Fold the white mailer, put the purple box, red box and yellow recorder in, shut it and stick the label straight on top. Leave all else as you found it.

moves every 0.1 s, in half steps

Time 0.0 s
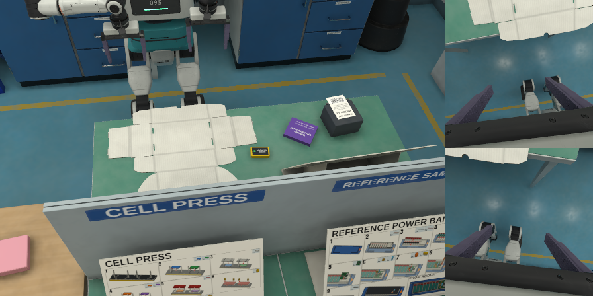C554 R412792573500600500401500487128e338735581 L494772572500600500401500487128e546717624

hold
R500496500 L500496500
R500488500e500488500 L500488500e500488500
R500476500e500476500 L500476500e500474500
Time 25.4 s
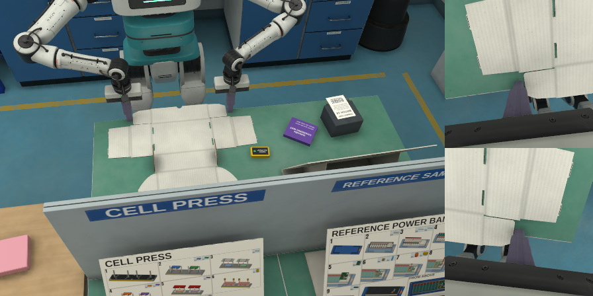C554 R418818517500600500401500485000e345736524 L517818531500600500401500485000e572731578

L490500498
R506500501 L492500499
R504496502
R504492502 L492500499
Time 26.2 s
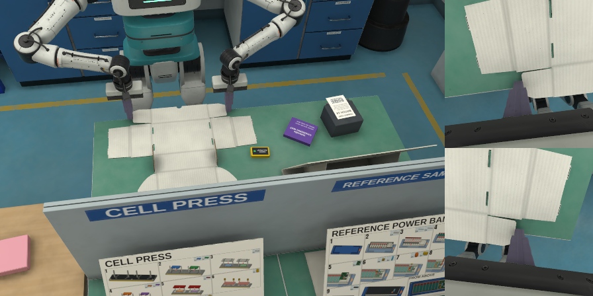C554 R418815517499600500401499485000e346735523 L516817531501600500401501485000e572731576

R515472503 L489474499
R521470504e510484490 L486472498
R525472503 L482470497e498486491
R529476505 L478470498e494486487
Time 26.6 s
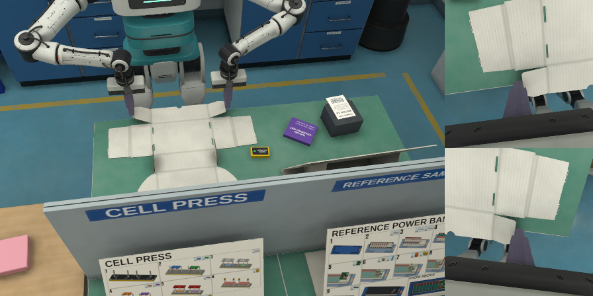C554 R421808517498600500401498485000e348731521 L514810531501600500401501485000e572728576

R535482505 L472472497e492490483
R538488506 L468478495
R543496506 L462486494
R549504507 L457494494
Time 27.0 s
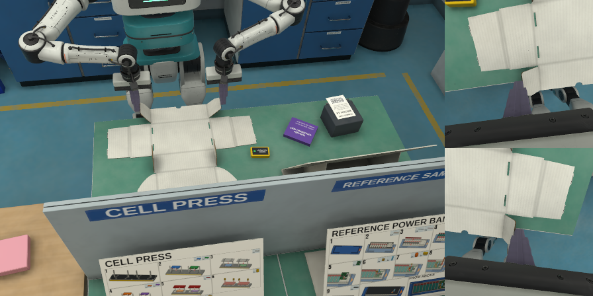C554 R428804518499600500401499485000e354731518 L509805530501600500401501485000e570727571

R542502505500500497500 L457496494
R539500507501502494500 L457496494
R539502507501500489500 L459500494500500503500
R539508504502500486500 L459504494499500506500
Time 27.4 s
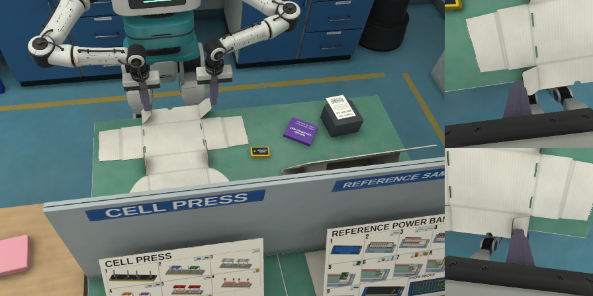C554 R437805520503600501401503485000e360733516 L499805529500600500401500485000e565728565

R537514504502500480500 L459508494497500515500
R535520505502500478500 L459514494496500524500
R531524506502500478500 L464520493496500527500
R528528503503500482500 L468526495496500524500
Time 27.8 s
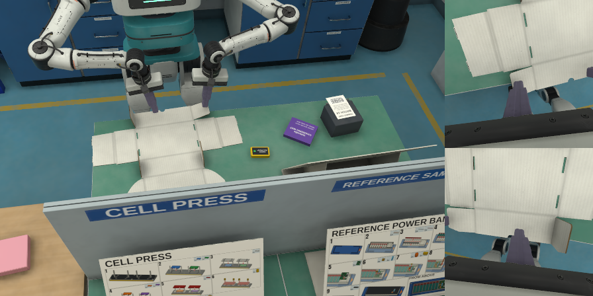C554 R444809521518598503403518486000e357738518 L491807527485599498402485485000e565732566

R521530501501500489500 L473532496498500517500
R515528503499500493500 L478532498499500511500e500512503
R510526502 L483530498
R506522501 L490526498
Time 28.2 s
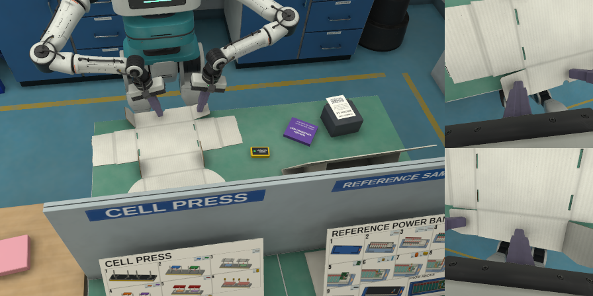C554 R448815521524597503404524486000e357742519 L486814527477597497404476486000e565735567

R504516499 L494522499
R503510500 L497516500498500501500
hold
hold
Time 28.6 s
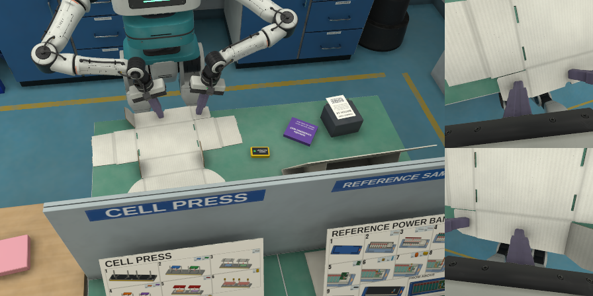C554 R448817521524597503404524486000e358743520 L485817527476597496404476486000e565737567

hold
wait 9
R501504502
R500498500e500492497 L500502500
R494482499501500502500 L506486501502500499500
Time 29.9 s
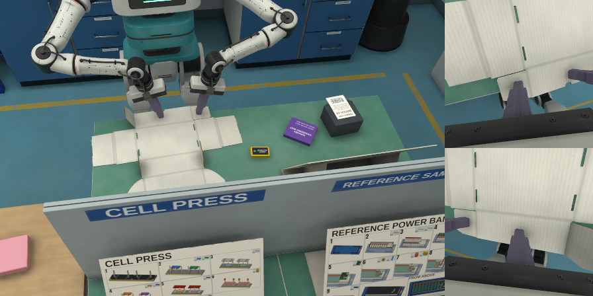C554 R448817521524597503404524486000e358742519 L485817527476597496404476486000e565737567

R486464498499500506500 L514464502502500496500
R471450495498500514500 L529448505502500486500
R455450495498500522500 L545448508504500476500
R443462492497500528500 L557462508505502471500
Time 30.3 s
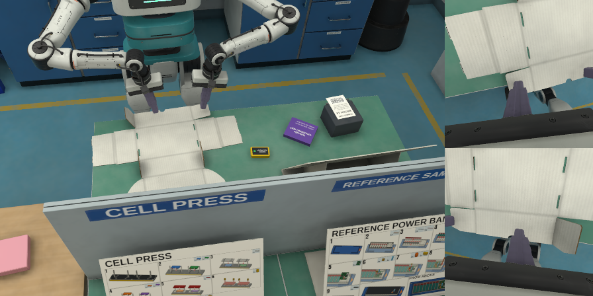C554 R442807520514599502402514486000e358736517 L491808528486599498402486485000e566731566

R439474488495500529500 L567476507505500471500
R452468472 L580490497502500480500
R474458452 L590496484
R507466433502500493500e492476499 L599500477502500499500e535482554
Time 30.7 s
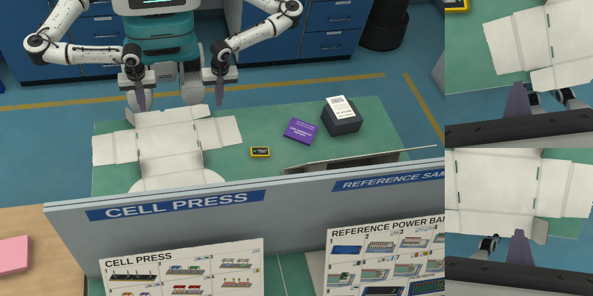C554 R432800514502600500401502486000e356730517 L508804527500600499401500486000e569727570

R540484422505500483500 L607504471e531480552
R572500427504500476500 L607510461
R593510443503500472500 L601514453
R609520464503500472500 L591520445
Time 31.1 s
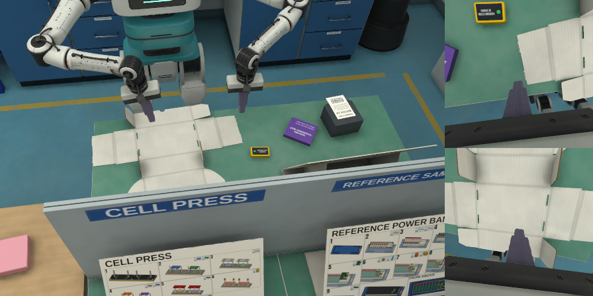C554 R446799499517598503403518486000e361731515 L531806519499600500401499486000e574725579

R616526481502500473500 L581526441
R599524492501500479500e552526494 L561524448
R572516497500500484500 L541516465
R537508498500500490500 L521508481
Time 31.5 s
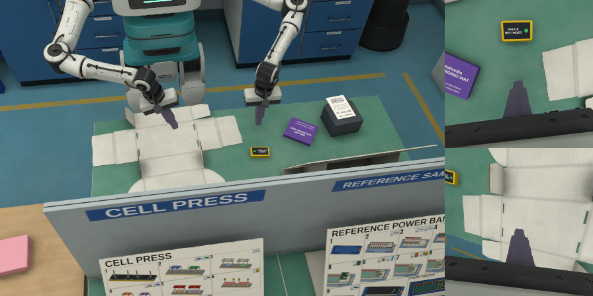C554 R466803496532595506406532486000e373737514 L545811508499600501401499486000e572727576

R513504500
hold
hold
R486512496
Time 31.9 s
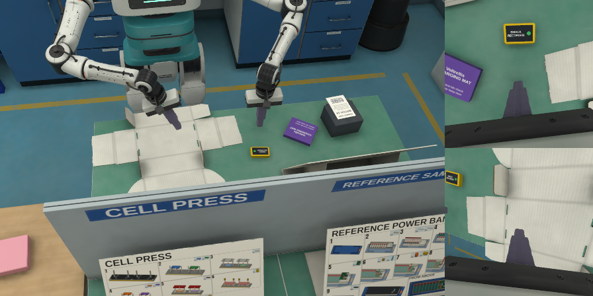C554 R468804496534594505407534486000e373738514 L545811508500600500401500486000e572727576

R468524489500496500500
R455534485500494500500
R448538483500492500500
R451540483500492500500
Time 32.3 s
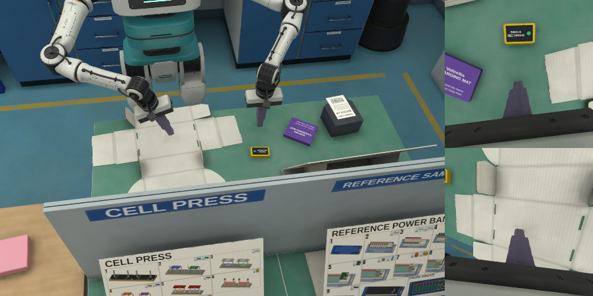C554 R459810493533594507408534482000e367740516 L545811508500600500401500486000e572727576

R460538486
R477534493500498500500
R493528498 L497498503
R503518500 L478494518500498500500
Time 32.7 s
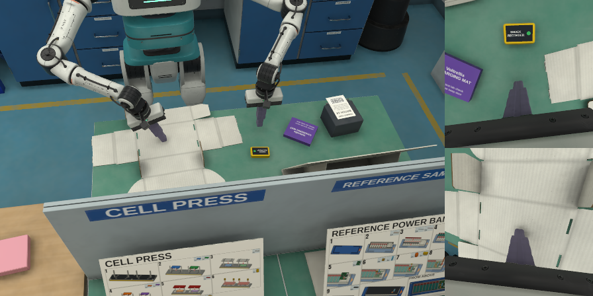C554 R454817492534594508408535480000e364743518 L545811508500600500401500486000e572727576

R508512501 L456488535500494500500
R520512502 L429484555500492500500
R532512505 L409484568500492500500
R540512509e532502492 L397498570501494502500e498500494
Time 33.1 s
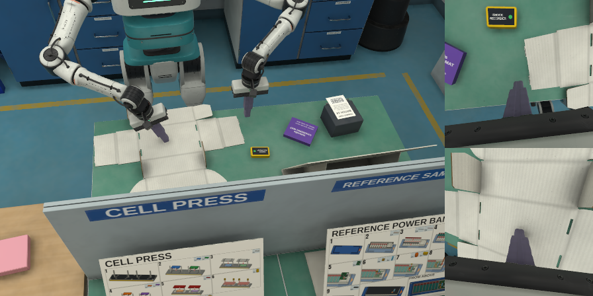C554 R457817492533594507408534480000e366744517 L530807519500600499402500481000e574726579

R542512510 L398512564503496500500
R533512509 L416520549
R522514508 L441520535
R513518507 L470512517
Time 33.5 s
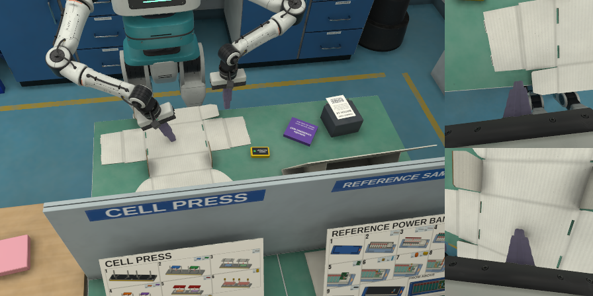C554 R463817492533594507408534480000e371743516 L512811530501600500402501479000e571729574

R509524505 L491504505
R507526505
hold
hold
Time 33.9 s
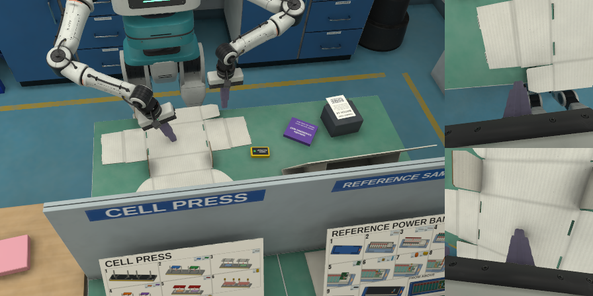C554 R463817492533594507408534480000e372744516 L511811531501600500402501479000e571729574

hold
hold
L502502496
L503502495
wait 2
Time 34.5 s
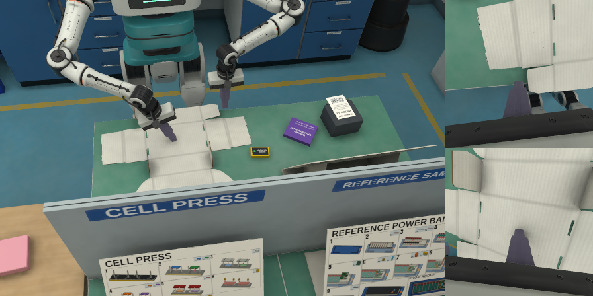C554 R463817492533594507408534480000e372744516 L511811531500600500402500479000e571729574

L500502497
L500504497
L498512494
L497520490500502500500
L496524488
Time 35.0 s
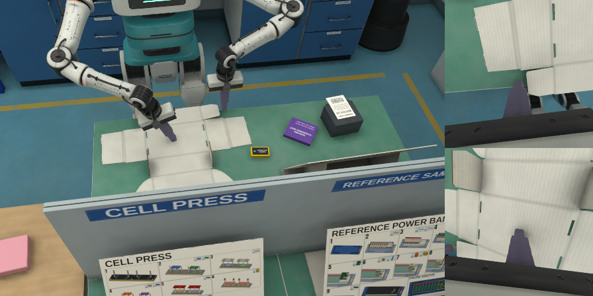C554 R463817492533594507408534480000e372744516 L511814529501600500402501480000e570730573

L496522488501504502500
L491516492
L488508494
L488500494
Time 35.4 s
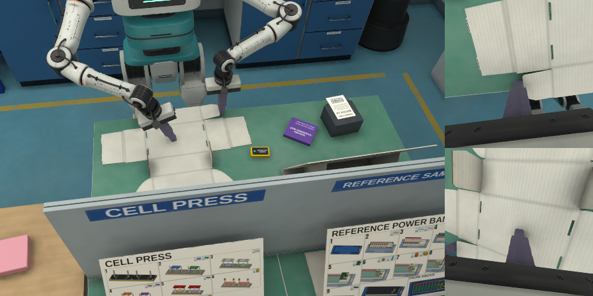C554 R463817492533594507408534480000e372744516 L508816528500600501402500481000e568732570

L493496495
L493492495498500501500
L493488495
L492484496
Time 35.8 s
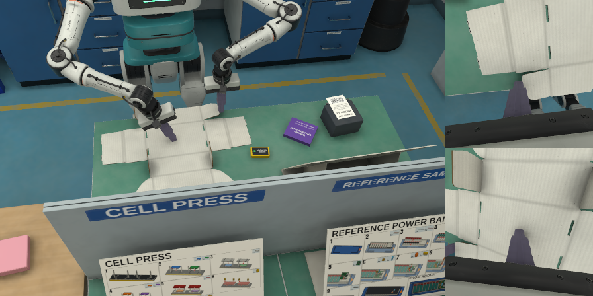C554 R463817492533594507408534480000e372744516 L508814528501600500402501481000e568731570

L491480495
L486476496
L482472494
L478474492
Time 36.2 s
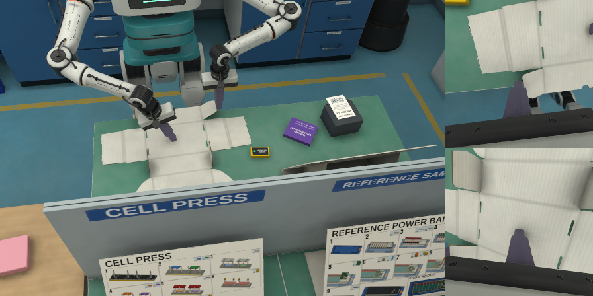C554 R463817492533594507408534480000e372744516 L505808527500600500402500481000e567730568

L475480492
L470484491e483490475
L463488489
L457498488
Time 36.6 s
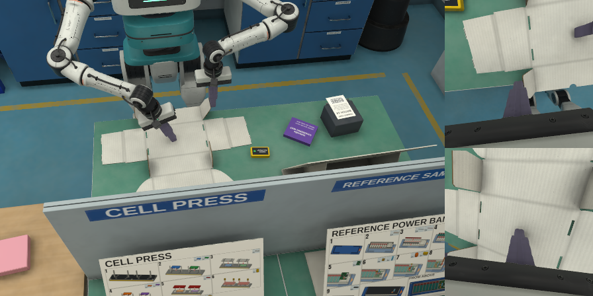C554 R463817492533594507408534480000e372743516 L498805526500600500402500481000e564728563

L458502490
L460502491500500503500
L460504491499500506500
L461510490497500515500
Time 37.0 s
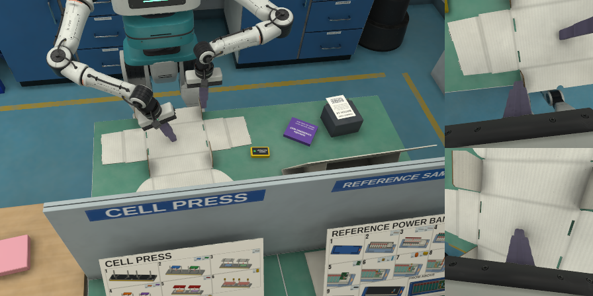C554 R463817492533594507408534480000e372743516 L489805524497600499402497481000e559730558

L463516489496500524500
L466524489496500527500
L467530491496500524500
L472532494497500518500
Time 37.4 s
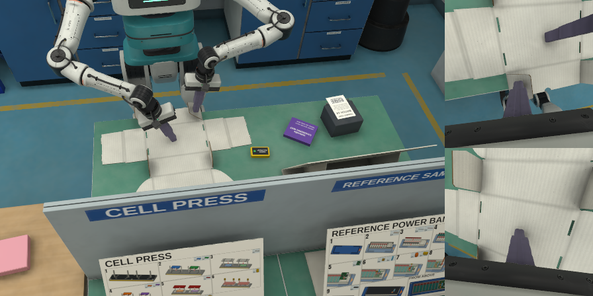C554 R463817492533594507408534480000e372743516 L482810523480598496404480481000e561735561

L479534493499500511500
L485532494499500506500
L492530496
L496524498
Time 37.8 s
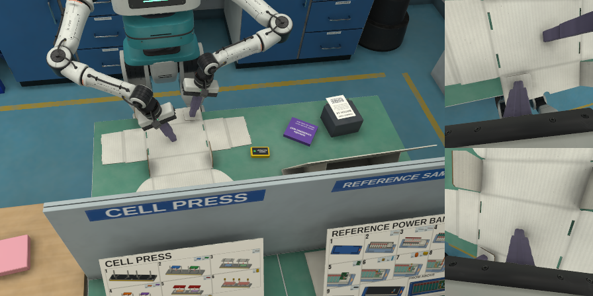C554 R463817492533594507408534480000e372743516 L479816522476597495405476481000e560739562

L499518498e496500495
L499516498
hold
hold
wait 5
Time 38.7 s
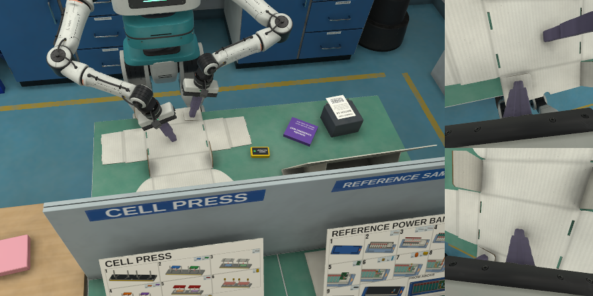C554 R463817492533594507408534480000e372744516 L479816522477597495405476481000e560738561

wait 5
L499512498
L504496499502500499500
L513474500502500496500
R504524505 L529454505503500488500
L546450507504500476500
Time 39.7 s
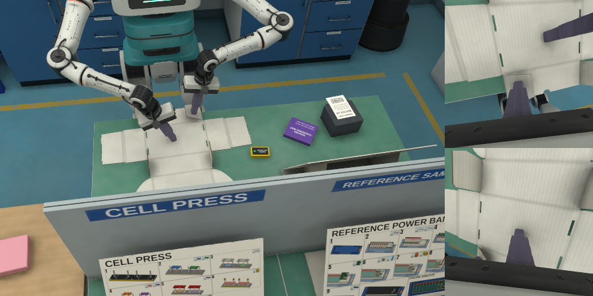C554 R463817492533594507408534480000e372744516 L482811523481598496404481481000e560735561

L560462508506500472500
L569478509506500472500
L580490500505500481500
L591498489
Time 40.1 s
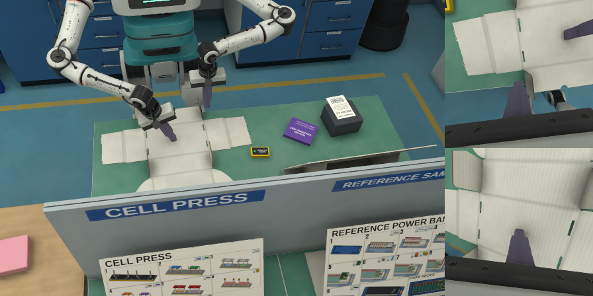C554 R463817492534594507408534480000e372744516 L494805525498600499402498481000e562729561

L601502483e545482556
L609506479e542482559
L607510468
L604518457
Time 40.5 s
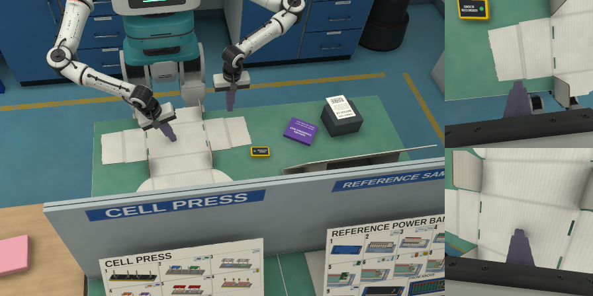C554 R463817492534594507408534480000e372743516 L519805520500600500402500481000e571726573

L596524447
L585526442
L564524452
L542518463
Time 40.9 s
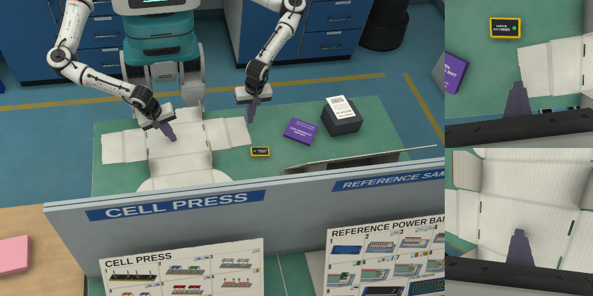C554 R463817492534594507408534480000e372743516 L537810509499600501402500481000e571727574

L521510478
hold
hold
hold
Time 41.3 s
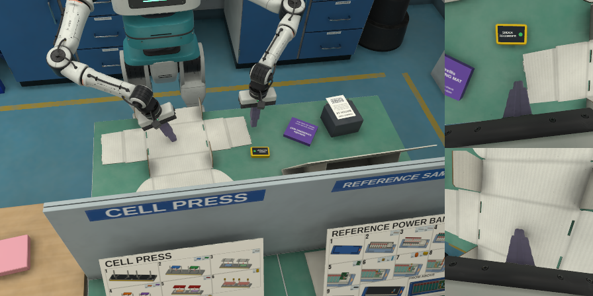C554 R463817492534594507408534480000e372743516 L540811507500600500402500481000e571728573

hold
hold
hold
L500504497
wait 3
L499512498
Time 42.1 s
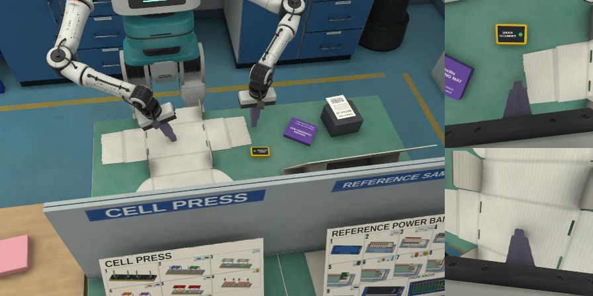C554 R463817492534594507408534480000e372743516 L539811507500600500402500481000e571728573

L499520498
L499526498
L497528497
L497526497
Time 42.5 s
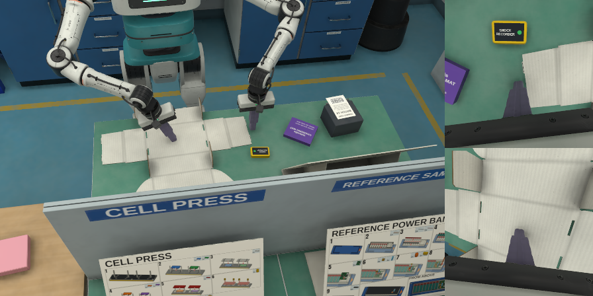C554 R463817492534594507408534480000e372743516 L539816507500600500402500481000e570730573

L497522497
L495514497
L489506496
L488504494
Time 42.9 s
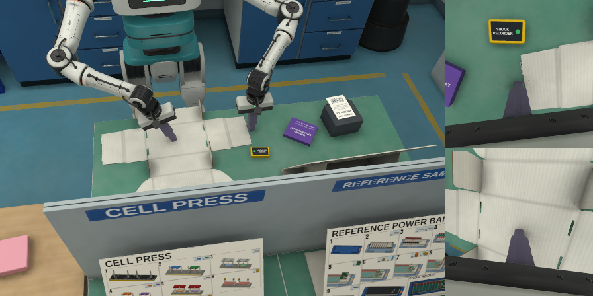C554 R463817492534594507408534480000e372743516 L538818507500600500402500481000e569731572

L489504496e498494494
L492498496
L495492497
L493482498499500506500
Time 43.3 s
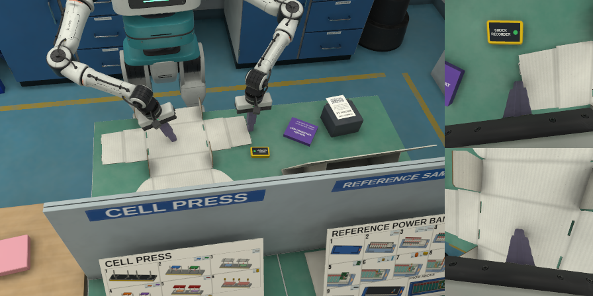C554 R463817492533594507408534480000e372743516 L537817507501600500402501481000e569730571

L490474498499500511500
L486470496496500521500
L483470495495500529500
L478476495493500539500
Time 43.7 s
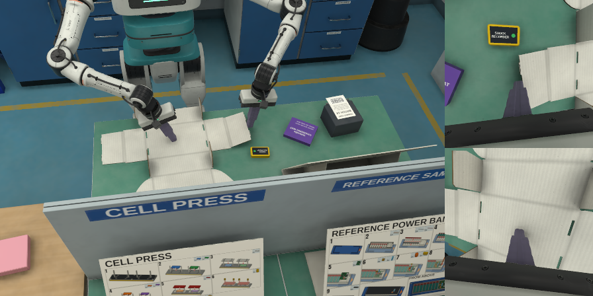C554 R463817492533594507408534480000e372743516 L535810506485599497403484481000e572729576

L473486496491502546500
L464508493492502550500
L451526490493502552500
L435536486492500550500
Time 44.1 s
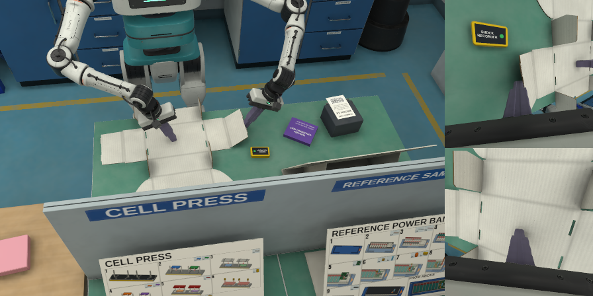C554 R463817492533594507408534480000e372743516 L528812505451587491415450483000e574733582

L442534485491500543500
L463516492494500528500
L475498494497500512500
L475480497500500500500
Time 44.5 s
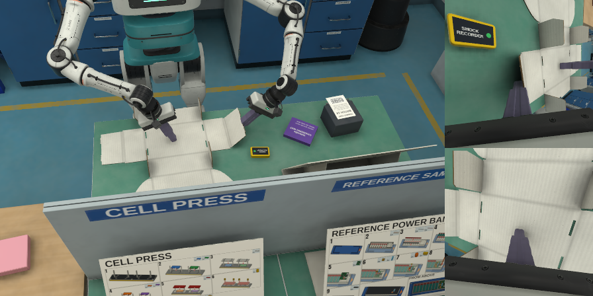C554 R463817492533594507408534480000e372743516 L522813503437577487425436485000e573739583

L473464496502500493500e506472495
L462446494504502489500
L447438491504502486500
L432442488505502483500
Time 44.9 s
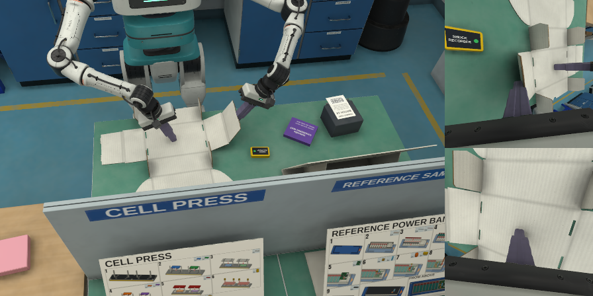C554 R463817492533594507408534480000e372743516 L518801502448585489417447483000e574732581

L420452487505502483500
L418470487503504485500
L439480488503502485500
L458490490
